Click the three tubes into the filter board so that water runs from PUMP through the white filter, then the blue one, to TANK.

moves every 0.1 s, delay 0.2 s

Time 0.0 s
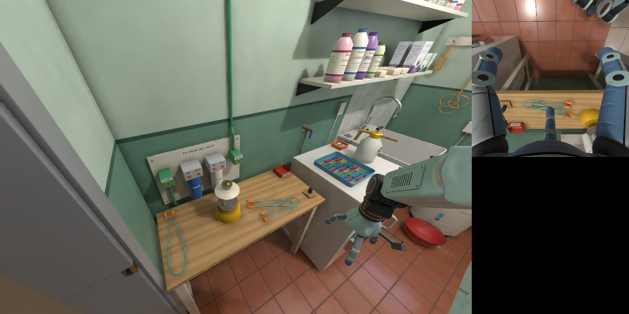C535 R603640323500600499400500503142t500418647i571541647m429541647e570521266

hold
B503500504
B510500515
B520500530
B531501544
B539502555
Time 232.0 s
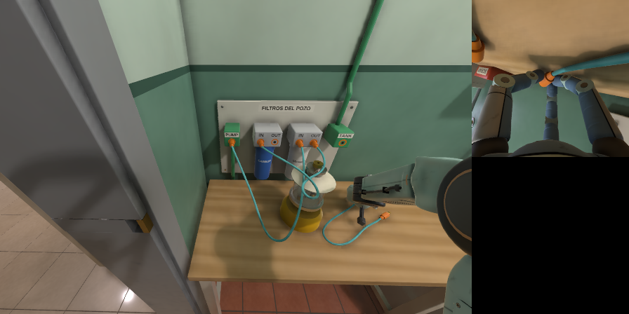C535 R630627361553569549439491579012t500482645i504509646m490509648e568528269

R499499501
R499500500
hold
hold
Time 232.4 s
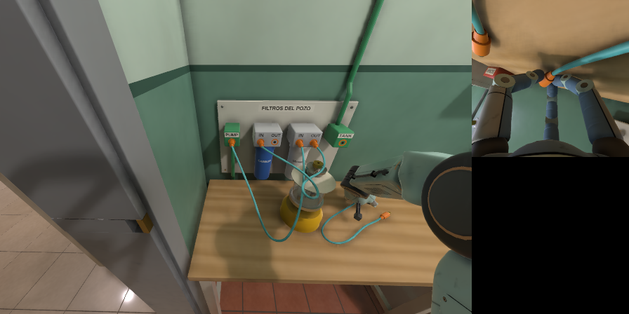C535 R630626361558572539445499583012t500482645i504509646m490510647e567529272

Rt500493499i501494500m502492499
Rt500495498m503489498
Rt500494498m503489498
Rt500494498i500497500m503490497
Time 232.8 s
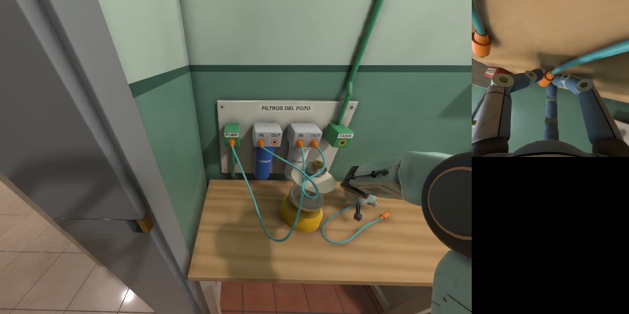C535 R630626361558572539445499583013t500477645i505507646m491507647e567529272

Rt500493498m504494496
Rt500492500m502499498
hold
Rt500502503m498507502
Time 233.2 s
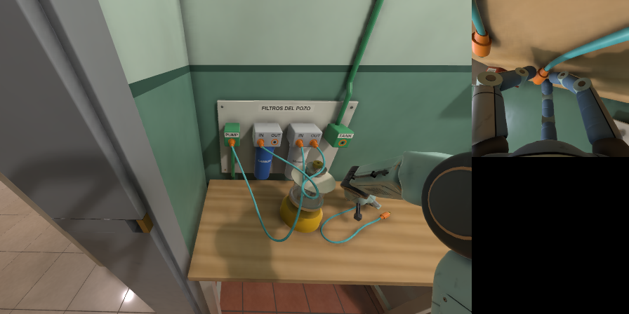C535 R630626361558572539445499583016t500467643i506503646m493498645e567529272

Rt500503503
Rt500502502
Rt500500501
hold
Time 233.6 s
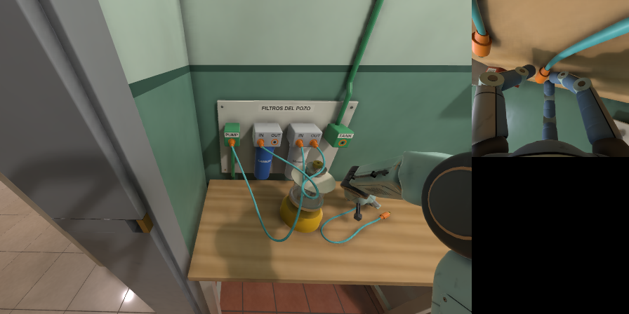C535 R630626361558572539445499584017t500467646i506503646m491504646e567529272

Rt500508501
Rt500506502
Rt500513497
Rt500515495
Rt500517493i500497500
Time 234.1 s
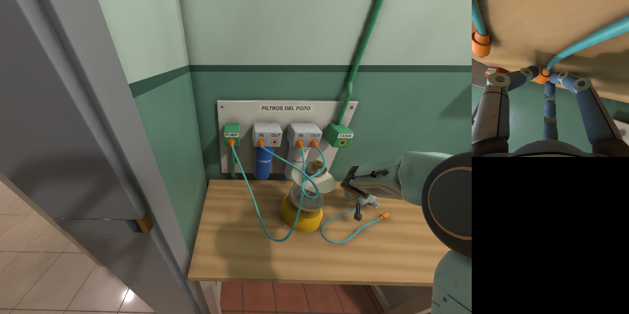C535 R630626361558572539445499584014t500472648i506503646m491505647e567529272

Rt500516493i500495499m501499500
Rt500516493m502496499
Rm502493498
Rm502490497
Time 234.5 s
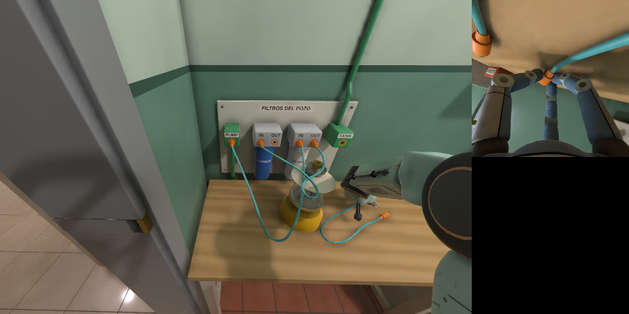C535 R630626361558572539445499583012t500480645i506507647m491508647e567529272

Ri500493499m503489496
hold
hold
R501502500501501501500
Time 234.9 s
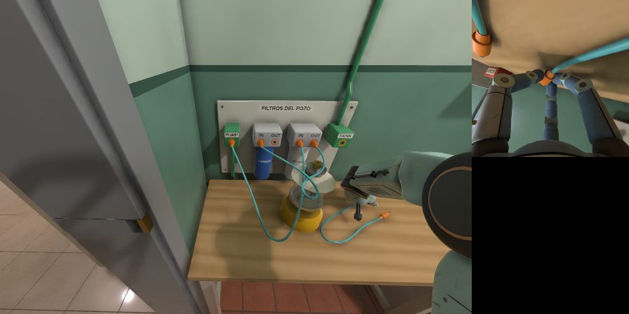C535 R630626361558572539445499583011t500481645i506508648m491507647e567529272

R501503500502501502500
R502504501
R502505501
R501505501501500500500
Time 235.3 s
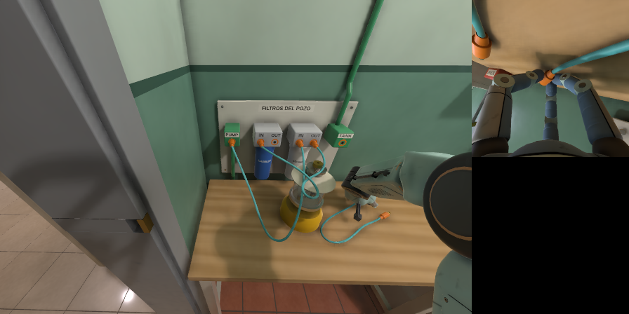C535 R630627361557572540446496584011t500481645i505508647m491507647e568529272

R501504501
Rm502497499
Ri501495500m504496498
Rm505494497
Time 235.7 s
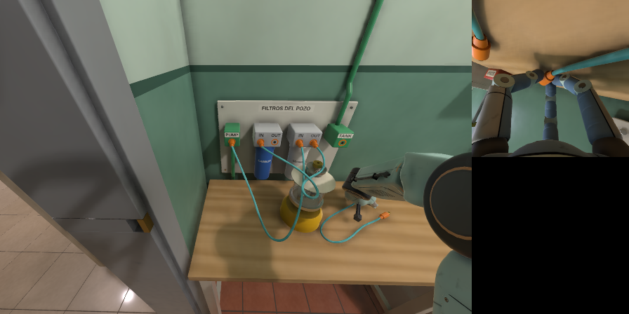C535 R630627361557571541446495584011t500481645i504508647m490507648e568529272

R501504501502501502500m506491495
R502504501504501503500m506489495
R502504501505500503500m506488495
R501504501504499503500
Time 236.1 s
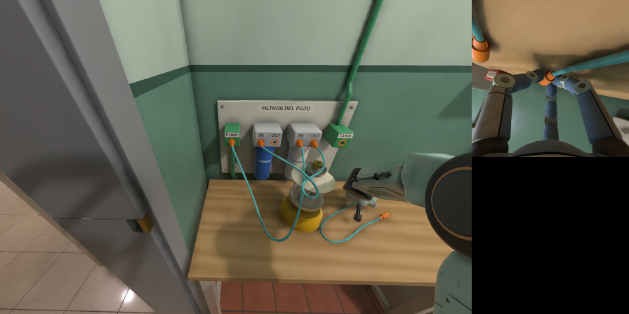C535 R630627361556571542446493584012t500481645i504509647m490508648e568529272

hold
hold
hold
R500495501
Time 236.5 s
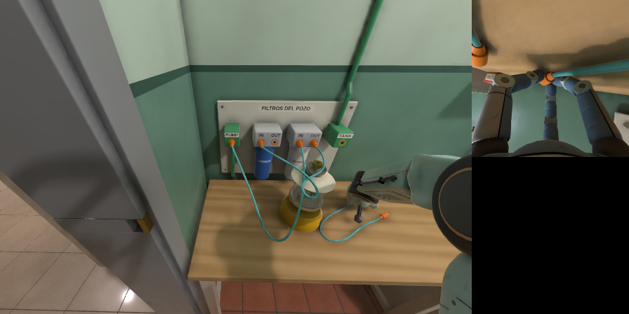C535 R631627361554571546446487583012t500482645i504509647m490507648e568528270

R500487501500498499500
R500478499500496499500
R500473497499495499500
R499469496499493498500i500495499
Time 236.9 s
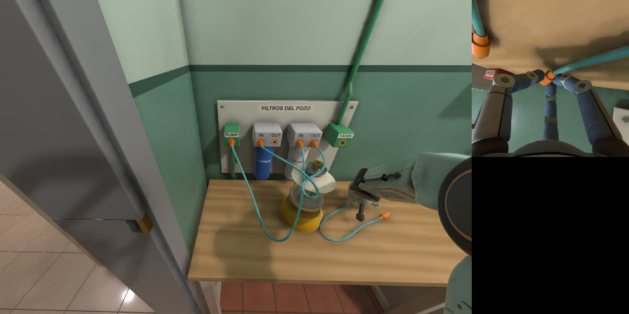C535 R631623360553571546444488582012t500482645i505509648m490507648e568527269

R499469496498491497500
R498471496499491497500
R498475497499491498500
R498479496499491498500
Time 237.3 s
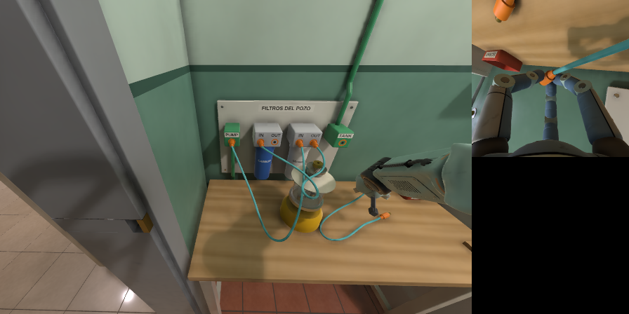C535 R630611359550570551435491576012t500482645i505509648m490507648e565522261

R498481496499491498500
R497483497499492498500
R497484497499492499500
R497486497499492499500
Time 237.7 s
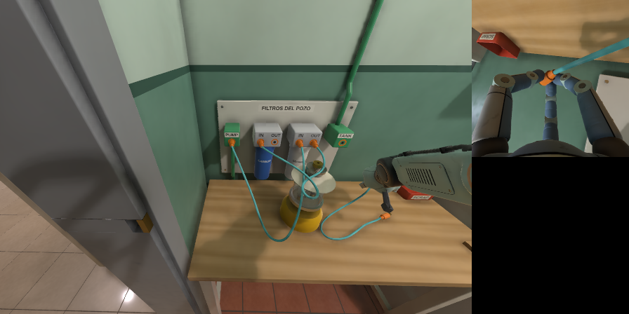C535 R629601357545570556425494566012t500482645i506509648m490507648e563519255

R497486497500492498500
R496486497500491498500
R495485497499490499500
R494484496499489499500
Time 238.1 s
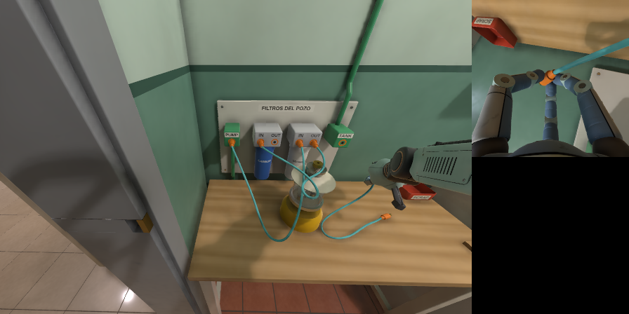C535 R627595356539569561418496557012t500482645i506509648m490507648e561517250

R493483496499488498500
R489480496499485498500
R486479496499482499500
R480477497499478499500
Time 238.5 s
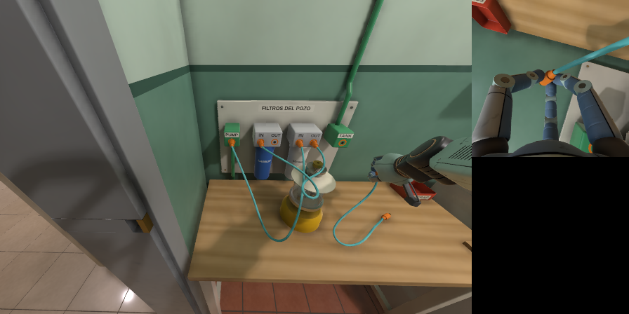C535 R624588355530569566409499542012t500482645i506509648m490507648e559516246

R474477498498477498500
R469480501496479499500
R467486503495482500500
R469492505495488500500
